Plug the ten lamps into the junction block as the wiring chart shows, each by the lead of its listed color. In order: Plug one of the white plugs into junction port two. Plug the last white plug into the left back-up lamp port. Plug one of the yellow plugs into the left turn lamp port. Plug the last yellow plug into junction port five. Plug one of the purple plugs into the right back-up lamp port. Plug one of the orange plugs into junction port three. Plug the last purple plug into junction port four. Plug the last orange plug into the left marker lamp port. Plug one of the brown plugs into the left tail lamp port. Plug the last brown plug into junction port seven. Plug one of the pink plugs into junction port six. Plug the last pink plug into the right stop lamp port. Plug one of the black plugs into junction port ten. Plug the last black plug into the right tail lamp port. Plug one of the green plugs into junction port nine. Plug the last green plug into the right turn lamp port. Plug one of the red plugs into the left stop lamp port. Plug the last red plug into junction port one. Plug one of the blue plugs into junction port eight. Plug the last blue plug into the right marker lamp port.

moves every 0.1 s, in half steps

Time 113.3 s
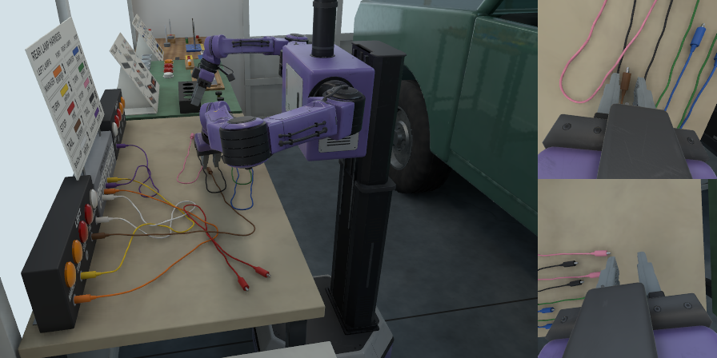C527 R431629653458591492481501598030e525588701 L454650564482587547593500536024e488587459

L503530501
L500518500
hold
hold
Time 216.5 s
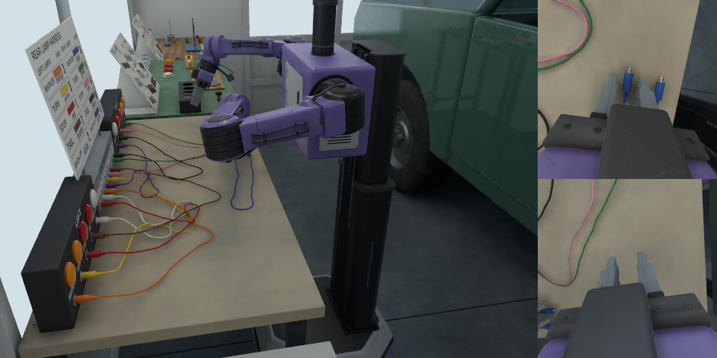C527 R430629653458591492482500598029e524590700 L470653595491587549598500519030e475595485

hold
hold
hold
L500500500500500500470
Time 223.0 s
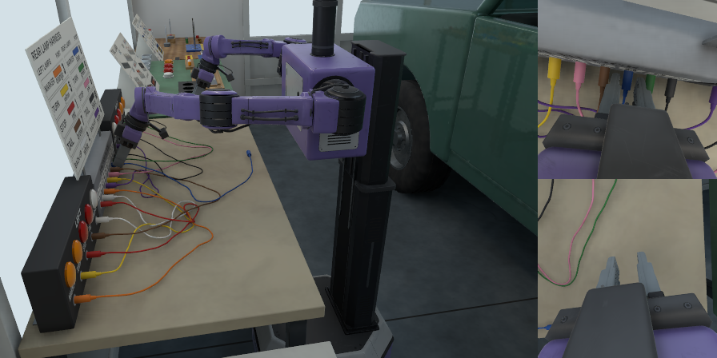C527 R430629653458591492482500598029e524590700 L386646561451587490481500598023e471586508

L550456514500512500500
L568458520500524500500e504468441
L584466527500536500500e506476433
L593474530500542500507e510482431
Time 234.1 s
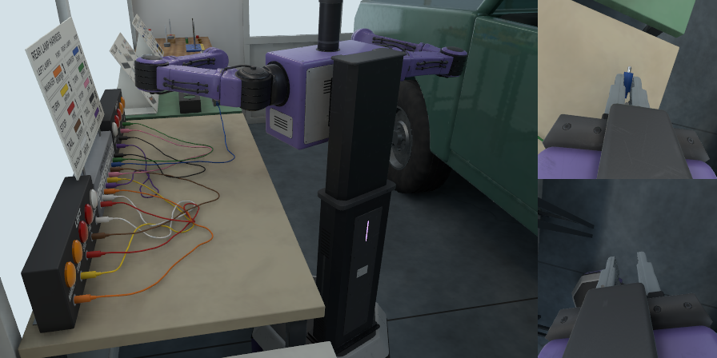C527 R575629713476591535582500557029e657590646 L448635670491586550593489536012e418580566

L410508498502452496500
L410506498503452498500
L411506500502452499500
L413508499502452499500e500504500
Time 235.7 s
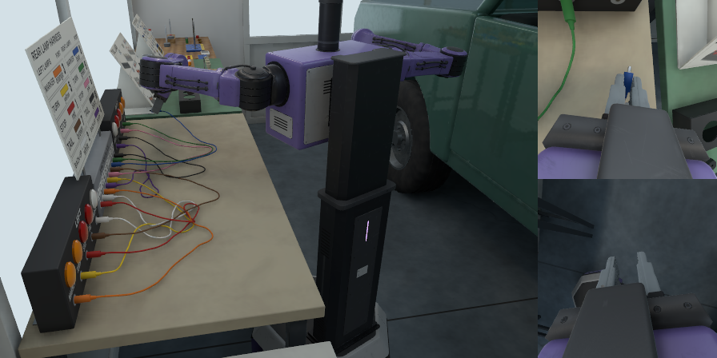C527 R575629713476591535582500557029e657590646 L388642668452585521507480598012e420581573

L416516492504454502500e515518540
L420518492504462502500
L426520493503472501500
L439518495503484501500
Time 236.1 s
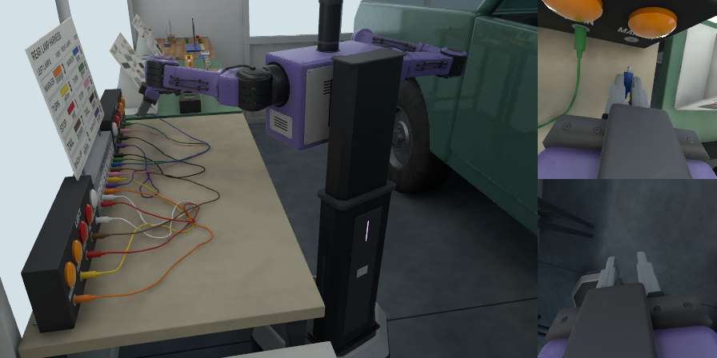C527 R575629713476591535582500557029e657590646 L375645667448585511485478596012e422584580

L452518494
L471512494
hold
L497502499
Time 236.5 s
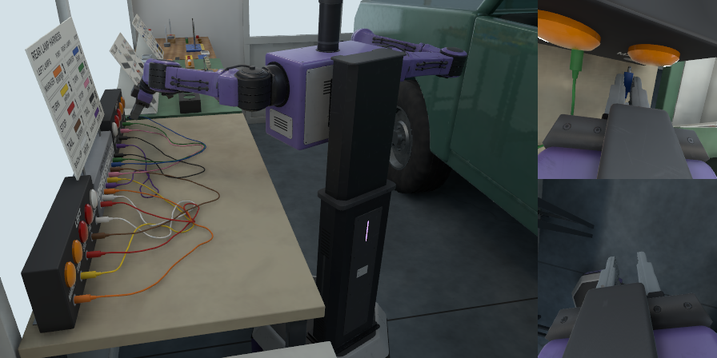C527 R575629713476591535582500557029e657590646 L369647666447584510482477596012e423585582

hold
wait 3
L493500500
L486500497
L479500496
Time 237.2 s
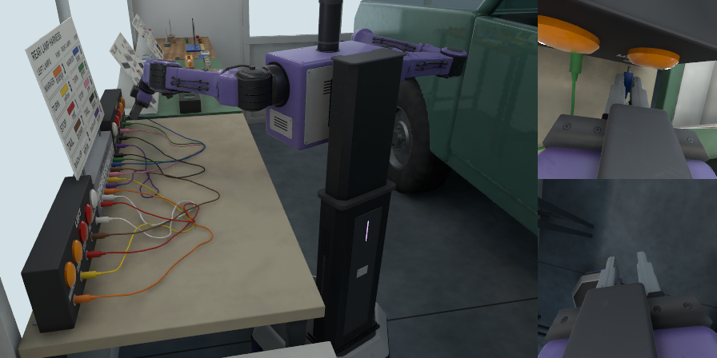C527 R575629713476591535582500557029e657590647 L368647666447584510482477596012e423585582

L474500495
L469500495
L467500492
L470500493
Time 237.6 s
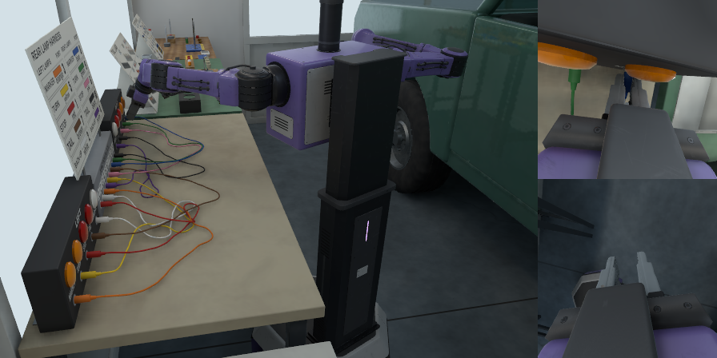C527 R576629712475590535582501557029e657590646 L365647665449585510482478596012e424586583

L474500495
hold
hold
hold
L492500498
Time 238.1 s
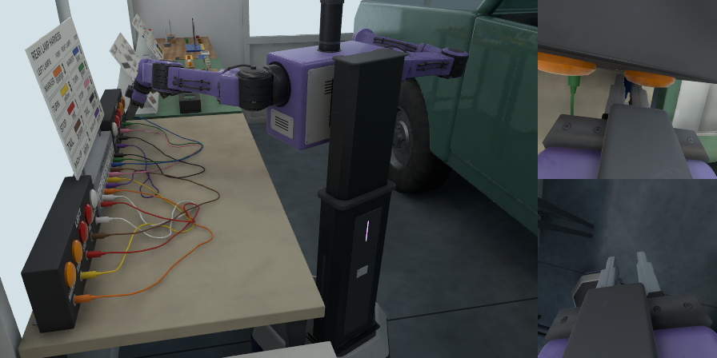C527 R576629712475590535582501557029e657590646 L364647665449585510482478596012e424586584

L500500500
L503500501
L502500499499500503511
hold
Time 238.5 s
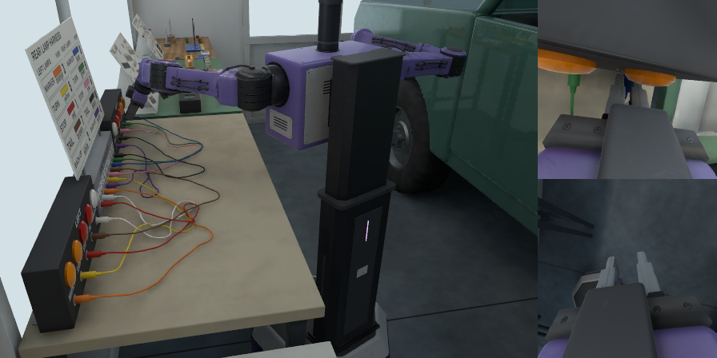C527 R575629713476591535582500557029e657590647 L364647665448585510482477596018e424586583

R502500499 L503498501
R502500499
hold
hold
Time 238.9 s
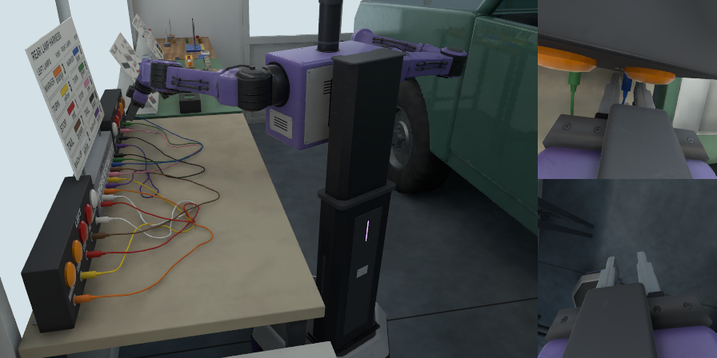C527 R575629712476591535582500557029e657590646 L364647665447584510482478596023e424585583

hold
L513484499
L528468497e490488483
L553450499496500498500
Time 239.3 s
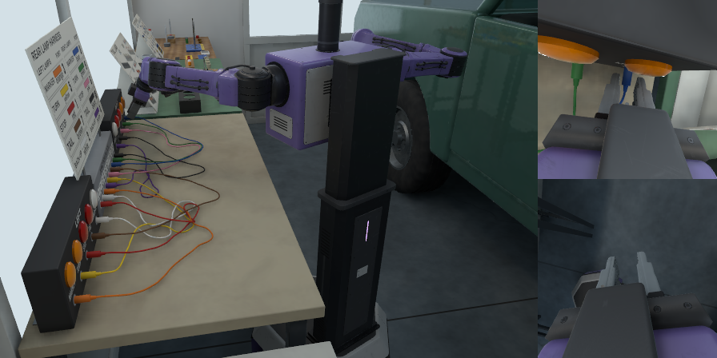C527 R575629713476591535582500557029e657590646 L367644665447584510482478596023e423584582

R500500500 L577442500492500495500
L601442509488500491500
L617446516484500489537
L627452524481500488500e524466539
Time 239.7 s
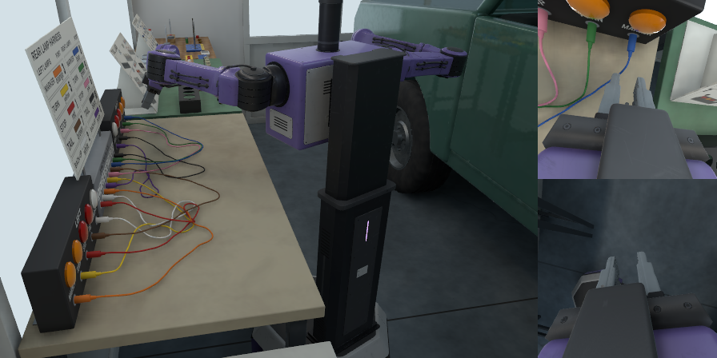C527 R575629713476591535582500557029e657590646 L384635667451587504481485597023e423579581

L629454527481502488500e529470548
L621458527481502488500e533476550
L611460524482500490500e536474548
L590468521486500492500e533480543
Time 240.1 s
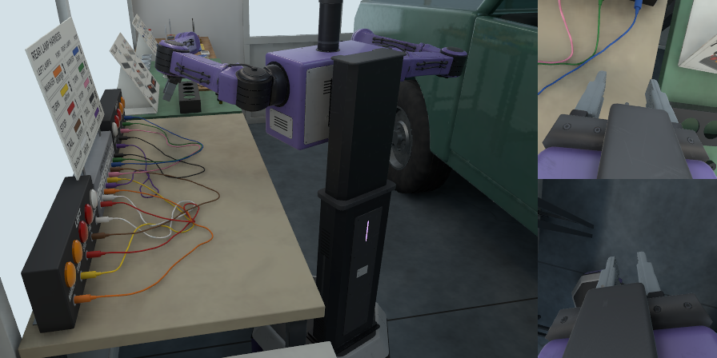C527 R575629713476591535582500557029e657590646 L403628671457590495481496598060e428574589

L566478516490500495500
L538488510
hold
L504498500
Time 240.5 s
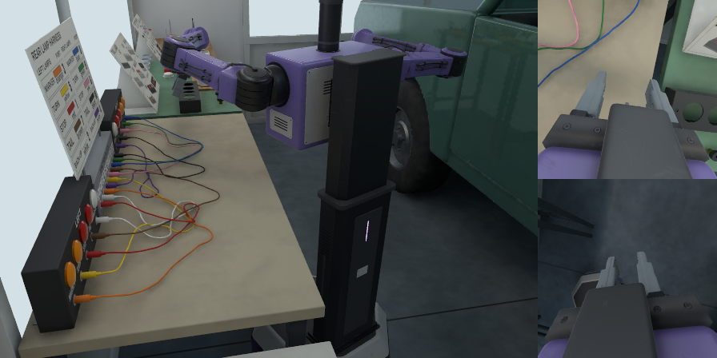C527 R575629713476591535582500557029e657590646 L410626673458591493481500598060e432572593

hold
hold
hold
hold
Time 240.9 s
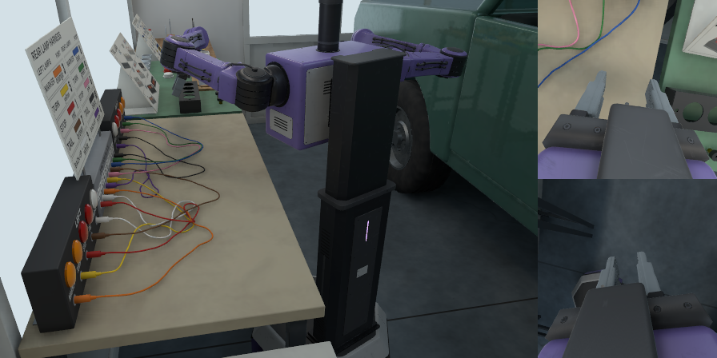C527 R575629713476591535582500557029e657590646 L410625673458591493481500598060e432572593

hold
hold
hold
hold
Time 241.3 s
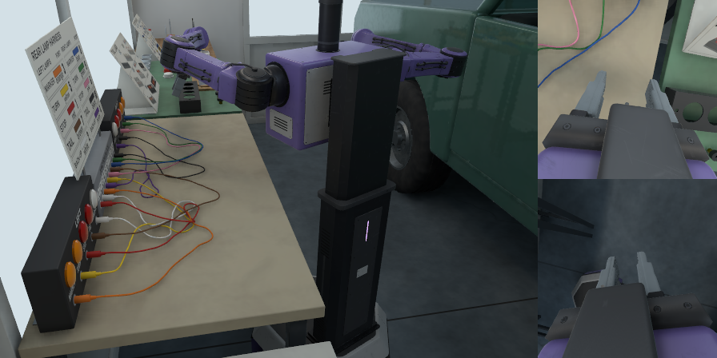C527 R575629713476591535582500557029e657590646 L410625672458591493481500598060e432572593

done
